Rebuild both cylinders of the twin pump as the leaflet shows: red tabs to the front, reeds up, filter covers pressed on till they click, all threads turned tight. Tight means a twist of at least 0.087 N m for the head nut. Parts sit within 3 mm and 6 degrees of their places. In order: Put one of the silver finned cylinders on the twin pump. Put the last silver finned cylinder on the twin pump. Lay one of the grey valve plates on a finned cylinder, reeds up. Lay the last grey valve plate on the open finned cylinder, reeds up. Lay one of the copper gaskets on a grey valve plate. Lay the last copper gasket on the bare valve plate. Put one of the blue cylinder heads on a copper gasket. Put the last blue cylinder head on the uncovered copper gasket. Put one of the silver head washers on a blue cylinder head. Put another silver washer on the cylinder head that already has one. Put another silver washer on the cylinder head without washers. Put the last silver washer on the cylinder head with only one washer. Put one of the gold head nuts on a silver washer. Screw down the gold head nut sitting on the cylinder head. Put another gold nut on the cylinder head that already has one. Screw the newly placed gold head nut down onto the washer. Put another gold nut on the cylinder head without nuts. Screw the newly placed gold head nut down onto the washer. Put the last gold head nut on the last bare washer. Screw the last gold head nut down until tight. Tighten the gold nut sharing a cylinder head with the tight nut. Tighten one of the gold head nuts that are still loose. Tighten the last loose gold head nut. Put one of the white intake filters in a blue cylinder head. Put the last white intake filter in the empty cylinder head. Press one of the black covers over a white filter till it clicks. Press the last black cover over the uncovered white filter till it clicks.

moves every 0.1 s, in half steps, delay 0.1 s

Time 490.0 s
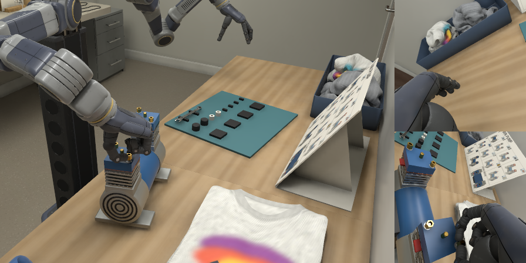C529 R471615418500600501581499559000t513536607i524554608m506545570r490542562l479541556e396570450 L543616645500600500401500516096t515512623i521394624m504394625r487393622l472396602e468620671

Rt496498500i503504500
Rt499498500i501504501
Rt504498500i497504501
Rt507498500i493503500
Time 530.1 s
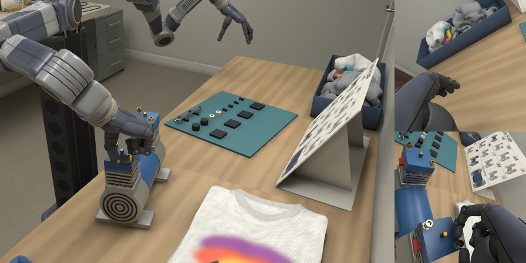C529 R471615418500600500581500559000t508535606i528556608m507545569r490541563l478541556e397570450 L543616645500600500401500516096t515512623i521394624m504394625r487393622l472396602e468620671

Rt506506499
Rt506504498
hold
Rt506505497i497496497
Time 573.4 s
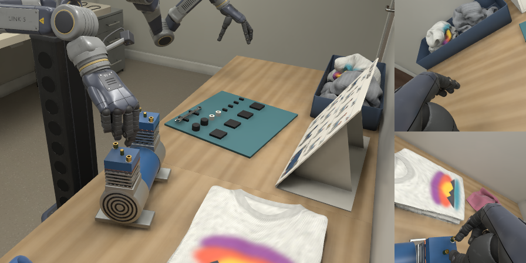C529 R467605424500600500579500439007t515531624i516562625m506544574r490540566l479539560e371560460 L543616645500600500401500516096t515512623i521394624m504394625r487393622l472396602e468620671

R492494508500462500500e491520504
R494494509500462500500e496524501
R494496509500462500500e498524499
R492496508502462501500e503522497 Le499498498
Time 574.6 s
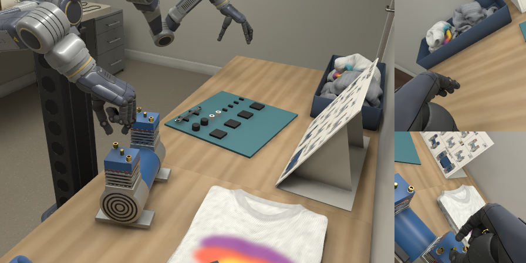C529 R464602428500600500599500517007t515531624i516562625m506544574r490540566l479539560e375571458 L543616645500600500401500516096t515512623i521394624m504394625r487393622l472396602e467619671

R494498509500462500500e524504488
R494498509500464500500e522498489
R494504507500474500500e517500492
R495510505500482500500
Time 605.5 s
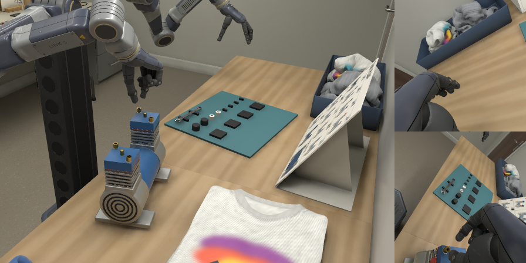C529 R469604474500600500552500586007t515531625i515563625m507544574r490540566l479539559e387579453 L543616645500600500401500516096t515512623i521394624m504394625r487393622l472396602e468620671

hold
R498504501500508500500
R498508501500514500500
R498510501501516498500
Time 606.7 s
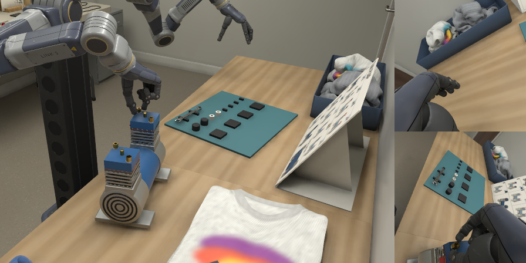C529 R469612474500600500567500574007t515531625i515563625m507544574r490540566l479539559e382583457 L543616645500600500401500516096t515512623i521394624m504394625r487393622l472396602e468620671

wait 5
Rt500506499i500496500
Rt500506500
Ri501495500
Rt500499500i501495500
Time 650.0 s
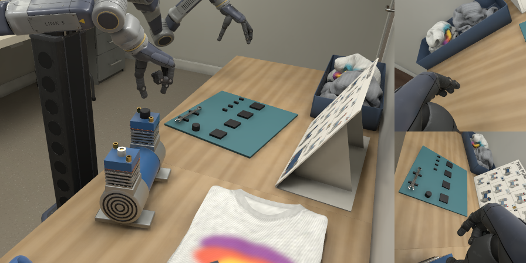C529 R481602481500600500580501560024t515520624i515573626m506544574r490540566l478540559e386558453 L543616645500600500401500516096t515512623i521394624m504394625r487393622l472396602e468620671

R540540583l501499501
R539552579501498498500
R536558574e570504488
R534560573500498500500e579500492
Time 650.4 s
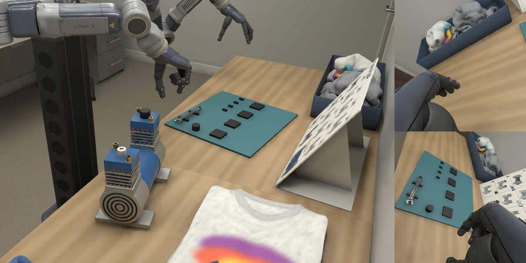C529 R490613499500600500579500561024t515520624i515573626m507544574r490540566l479539560e400557450 L543616645500600500401500516096t515512623i521394624m504394625r487393622l472396602e468620671

R534562573500496500500e586508496
R537564572e589510501
R537564570501498498500
R535564571
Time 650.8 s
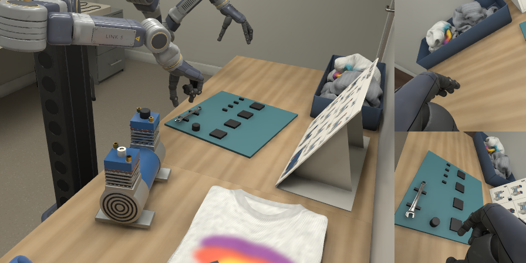C529 R498627515499600500578501563024t515520624i515573626m507544574r490540566l479539560e420559450 L543616645500600500401500516096t515512623i521394624m504394625r487393622l472396602e468620671

R535562569499498498500
R532560565499498498500
R523552547501498498500e563528521
R513542528
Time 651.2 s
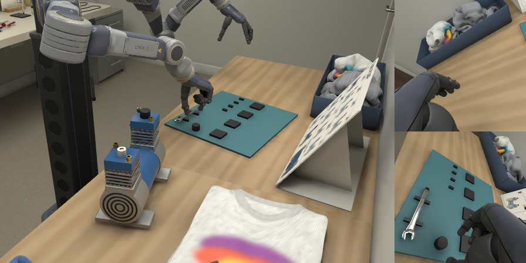C529 R505640528499600500576501565024t515520624i515573626m507544574r490540566l479539560e437565455 L543616645500600500401500516096t515512623i521394624m504394625r487393622l472396602e468620671

R505524512
hold
hold
hold
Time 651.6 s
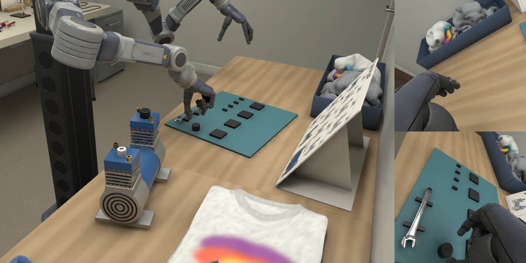C529 R506643530500600500576500564024t515520624i515573626m507544574r490540566l479539560e439567456 L543616645500600500401500516096t515512623i521394624m504394625r487393622l472396602e468620671

hold
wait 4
R499520498
R497542497
R496546499
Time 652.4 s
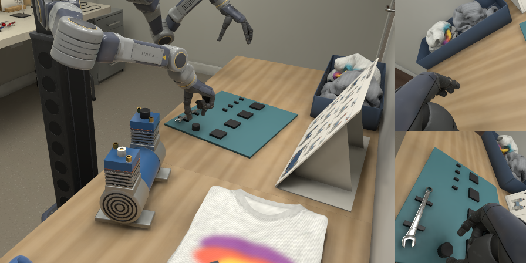C529 R506646530500600500576500564024t515520624i515573626m507544574r490540566l479539560e439571456 L543616645500600500401500516096t515512623i521394624m504394625r487393622l472396602e468620671

R498538501
R498520501e505510503
R498506499
hold
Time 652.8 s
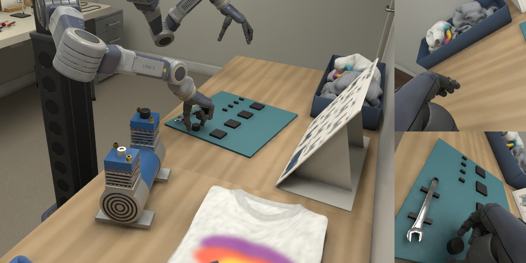C529 R506653530500600500576500564024t515520624i515573626m507544574r490540566l479539560e440574456 L543616645500600500401500516096t515512623i521394624m504394625r487393622l472396602e468620671

hold
Rt500504500i500495500
Rt500505500i500494500
Rt500505500i500494500
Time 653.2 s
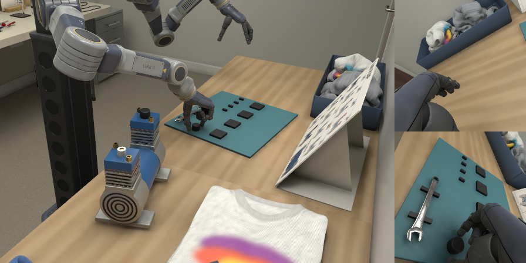C529 R506653530500600500576500564019t515523624i515570626m507544574r490540566l479539560e440574456 L543616645500600500401500516096t515512623i521394624m504394625r487393622l472396602e468620671

Rt500505500i500494500
Rt499504500i500494500
Rt499504500i500493500
Rt500501499i500497499
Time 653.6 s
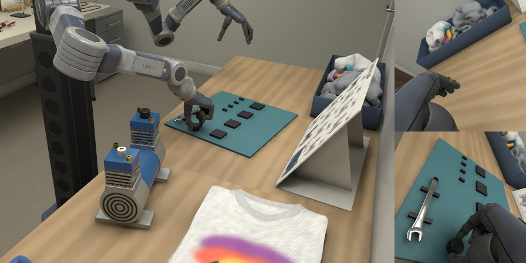C529 R506653530500600500576500564012t515527625i515564626m507544574r490540566l479539560e440574456 L543616645500600500401500516096t515512623i521394624m504394625r487393622l472396602e468620671

Rt501507498i501493497m500500499r500500499l500500499
Rt502513497i502488496m500500497r500500497l500500497
Rt501516496i502486496l501500497
Rm500500497r500500497
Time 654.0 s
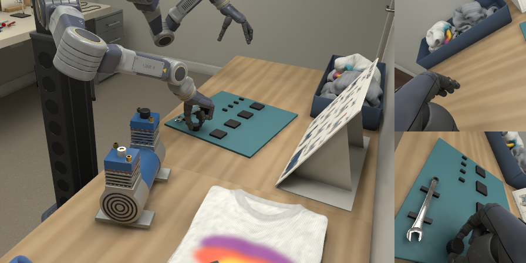C529 R506653530500600500576500564011t515528624i515563625m507544571r490540563l479539557e440574456 L543616645500600500401500516096t515512623i521394624m504394625r487393622l472396602e468620671

Rt501514496m500500497r500500497l501501497
Rm500500497r500500497
Rt502514496m500500497r500500497l500500498
Rm500500497r500500497l500500498
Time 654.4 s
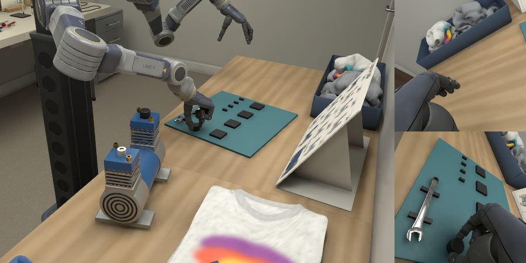C529 R506653530500600500576500564010t515528624i515563626m507544568r491540560l479539554e440574456 L543616645500600500401500516096t515512623i521394624m504394625r487393622l472396602e468620671

R496496499
R497478497i502485495m500500497r500501498l500501498
R494458490
R485440469m500500497r499501498
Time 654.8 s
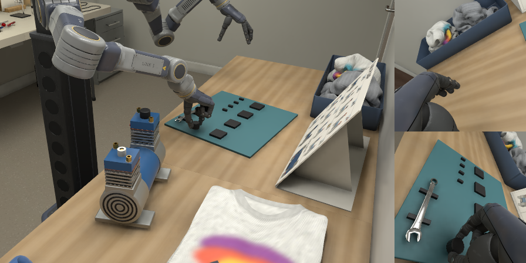C529 R506647528500600500576500564011t516528624i515563625m507544565r491541558l479540552e439571455 L543616645500600500401500516096t515512623i521394624m504394625r487393622l472396602e468620671

R477428446500502500500
R472424435t501514496m500501498r499501499l500501499e427448478
R471426430500502500500
R472428428
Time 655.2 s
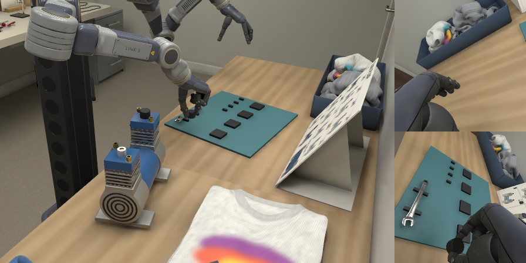C529 R501632515501600500577500563011t516528624i515563625m507545562r490541557l478541551e423560451 L543616645500600500401500516096t515512623i521394624m504394625r487393622l472396602e467620671

R472428428r500502499
R472428428e428484499
R472426428499502502500
R472426428
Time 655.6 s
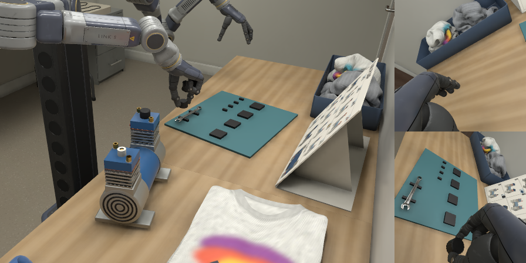C529 R495616500501600500578500563011t516528624i515563625m507545562r490543556l478541551e406557450 L543616645500600500401500515096t515512623i521394624m504394625r487393622l472396602e468620671

R472428426e447488506
R471434424502502501500e452490508
R470442419e459498508
R467454413499502502500e465502507
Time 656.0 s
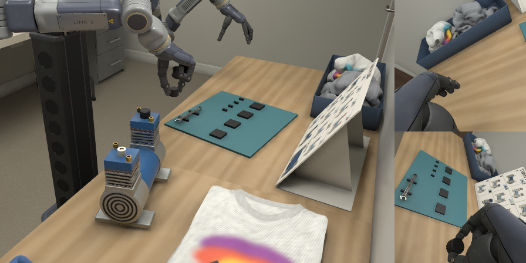C529 R489602483501600500579499562011t516528624i515563625m507545562r490543556l478541551e394555452 L543616645500600500401500516096t515512623i521394624m504394625r487393622l472396602e468620671

R465466408e467502508
R464480403500502500500e471508507
R462494401500502500500e478514505
R462508403e485518502
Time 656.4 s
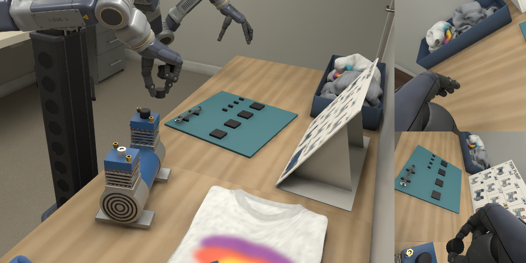C529 R481597462501600500579499561011t516528624i515563625m507545562r490543556l478541551e387557453 L543616645500600500401500516096t515512623i521394624m504394625r487393622l472396602e468620671

R462516403499502502500e489520501
R462520403e498516499
R463520405e502514499
R465520408498502499500e507514496
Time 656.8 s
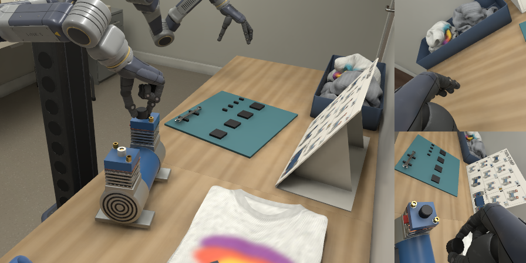C529 R473601440500600501580499560011t516528624i515563625m507545562r490543556l478541551e385561453 L543616645500600500401500516096t515512623i521394624m504394625r487393622l472396602e468620671

R465520412e514512495
R472522433e519510493
R483520456
R491510479
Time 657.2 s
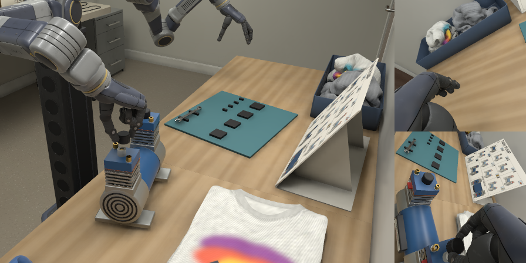C529 R467606425501600500580499559011t516528624i515563625m507545562r490543556l478541551e388564452 L543616644500600500401500516096t515512623i521394624m504394625r487393622l472396602e467619671

hold
hold
hold
R499498502499502502500
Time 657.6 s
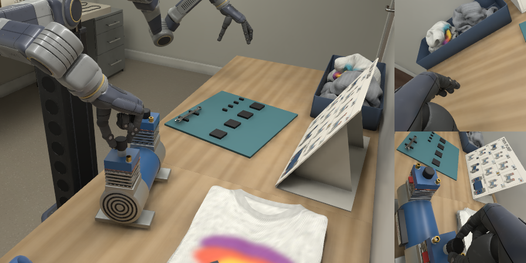C529 R467607424501600500580500559011t516528624i515563625m507545562r490543556l478541551e388564452 L543616645500600500401500516096t515512623i521394624m504394625r487393622l472396602e467619670

hold
R499502502500500500500
R498508501
R498510501
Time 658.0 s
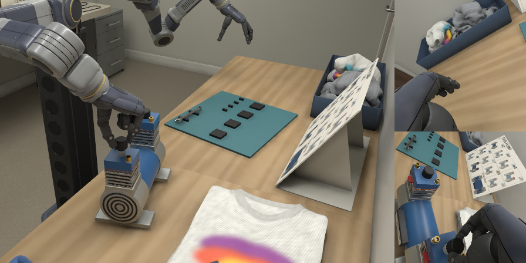C529 R467608424500600500581500559011t516528624i515563625m507545562r490543556l478541551e388565452 L543616645500600500401500516096t515512623i521394624m504394625r487393622l472396602e467619670

R498510501
R499506502
R499502502
hold
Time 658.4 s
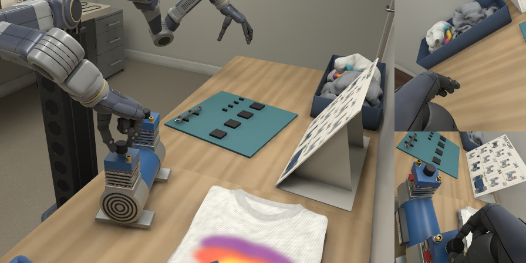C529 R467609424500600500581500559011t516528624i515563625m507545562r490543556l478541551e388566452 L543616645500600500401500516096t515512623i521394624m504394625r487393622l472396602e467619670

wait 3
R497498503
hold
R499498504
hold
hold
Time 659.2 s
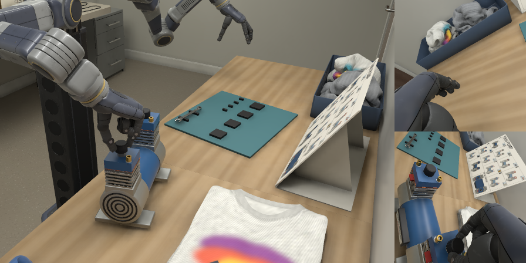C529 R467609424500600500581500559011t516528624i515563625m507545562r490543556l478541551e388566452 L543616645500600500401500516096t515512623i521394624m504394625r487393622l472396602e467619670

hold
R498506501t501522493i504478492m500500501r500500501
R498512501t503531488i506470486
R498514501
R498512501t503532487i506469485r500500499
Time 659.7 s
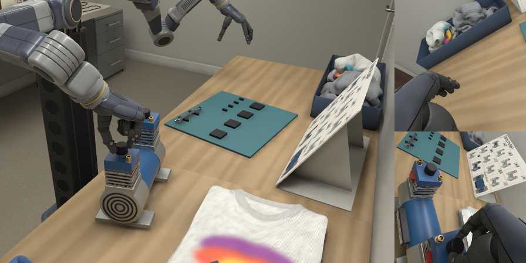C529 R467611424500600500581500559010t515529624i515562625m507545563r490543557l478541551e388567452 L543616645500600500401500516096t515512623i521394624m504394625r487393622l472396602e467619670

R498510501
R498516501i506469486
R498522499
R498528499
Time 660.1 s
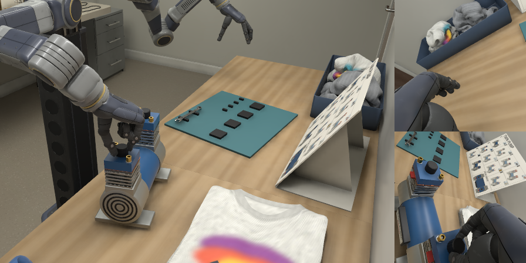C529 R467612424501600500581500559010t514529624i515562625m507545563r490543556l478541551e388568452 L543616645500600500401500516096t515512623i521394624m504394625r487393622l472396602e467619670

R498530501
R498532499
hold
R496530499501498502500
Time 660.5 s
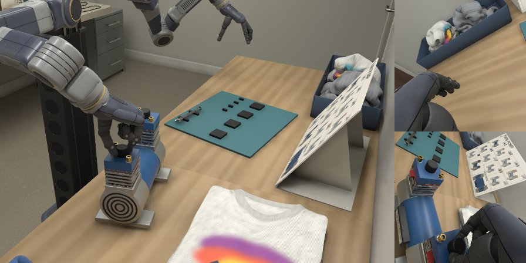C529 R467613424501600499581499559010t514528624i515562625m507545563r490543556l478541551e388569452 L543616645500600500401500516096t515512623i521394624m504394625r487393622l472396602e467619670

R496522499e495500503
R496512499
R498502499
R498494501
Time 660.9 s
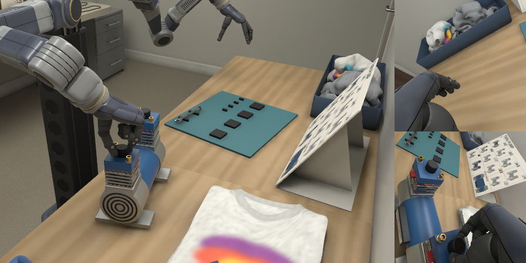C529 R467612424501600500581499559010t514528624i515562625m507545563r490543556l478541551e388567452 L543616645500600500401500516096t515512623i521394624m504394625r487393622l472396602e467619670

R498494501
hold
hold
hold
R498496501t502517495i503483494
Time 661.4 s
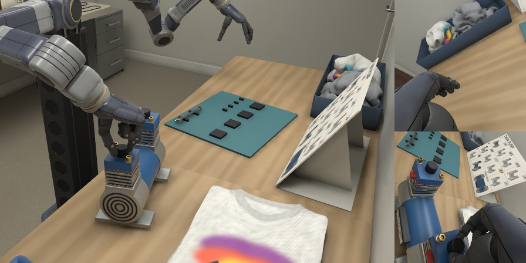C529 R467612424500600500581499559010t514528624i515562625m507545563r490543556l478541551e388567452 L543616645500600500401500516096t515512623i521394624m504394625r487393622l472396602e467619670

Rt500499500i500499500
Rt500498500i500501500
Rt500497500i500502500
Rt500497500i500503500
Rt500494500i500508500m500500502r500499502l500499501
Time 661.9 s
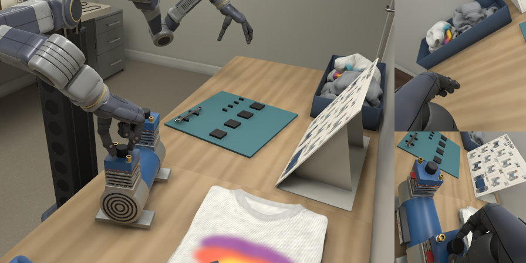C529 R467612424500600500581500559015t514525624i515566626m507545563r490543556l478541551e388567452 L543616645500600500401500516096t515512623i521394624m504394625r487393622l472396602e467619670

Rt501492500i500511500m500497504r500497503l501497503
Rt501494500i500508500m499498508r500498506l500498505
Rm499499507r500499504
Rm500501506l500500503
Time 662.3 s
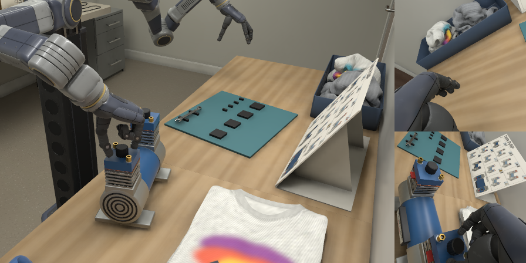C529 R467612424500600500581500559026t515518624i515575626m506543571r490540561l478539555e388567452 L543616645500600500401500516096t515512623i521394624m504394625r487393622l472396602e467619670

R498486501m500501503r500500502
R498464501m500500502r500500502l501500502
R499440502t500501500r500500502
R499422502r500500502l501500502e506456502
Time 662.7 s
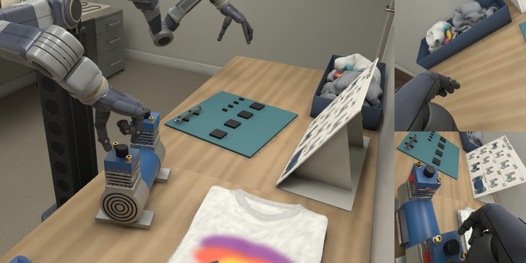C529 R467604424500600500581500559027t515518624i515576626m506543574r490540563l479539558e388564452 L543616644500600500401500516096t515512623i521394624m504394625r487393622l472396602e467619670

R485418500r500500502
R464426497r500500502
R440444490l500500501
R425466486e463484515
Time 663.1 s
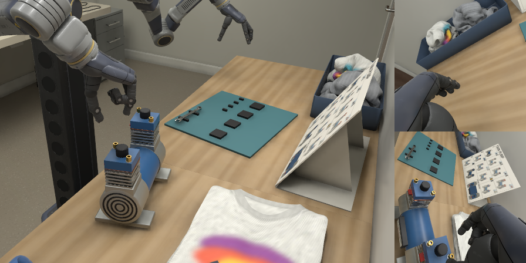C529 R460589423500600500581500559026t515518624i515576626m506543574r490540566l479539559e386556454 L543616645500600500401500516096t515512623i521394624m504394625r487393622l472396602e467619671

R427484487e465488514
R443492489
R464496495
hold
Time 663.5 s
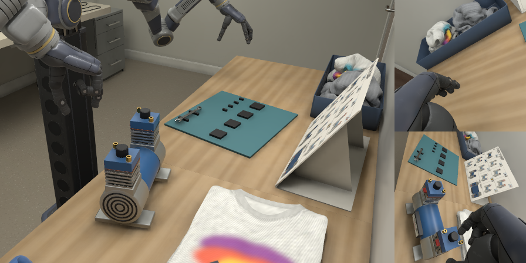C529 R447587420501600500581499559026t515518624i515576626m506543574r490540566l479539560e380555456 L543616645500600500401500516096t515512623i521394624m504394625r487393622l472396602e467619670

hold
hold
R498498501
hold
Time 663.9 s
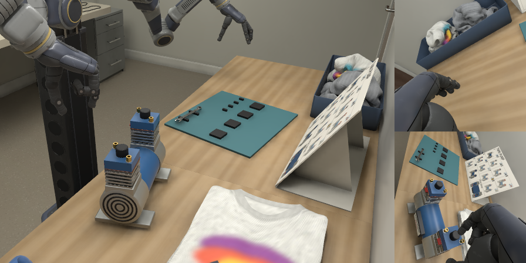C529 R447587420500600500581500559026t515518624i515576626m506543574r490540566l479539560e379555456 L543616645500600500401500516096t515512623i521394624m504394625r487393622l472396602e467619670

hold
hold
hold
hold
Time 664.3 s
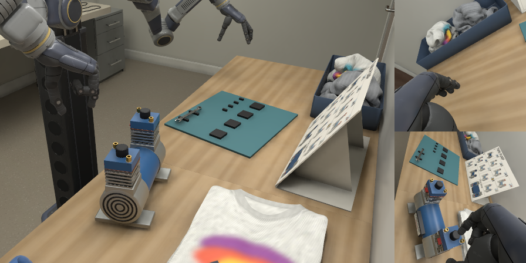C529 R447586420500600500581500559026t515518624i515576626m506543574r490540566l479539560e380555456 L543616645500600500401500516096t515512623i521394624m504394625r487393622l472396602e467619670

hold
hold
hold
hold
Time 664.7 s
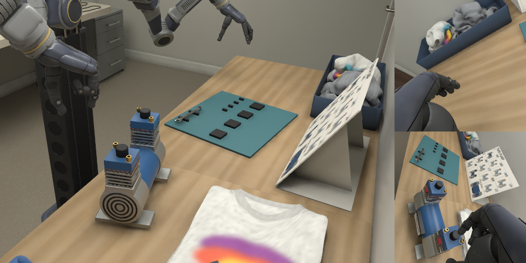C529 R447586420500600500581500559026t515518624i515576626m506543574r490540566l479539560e380555456 L543616645500600500401500516096t515512623i521394624m504394625r487393622l472396602e467619670

done
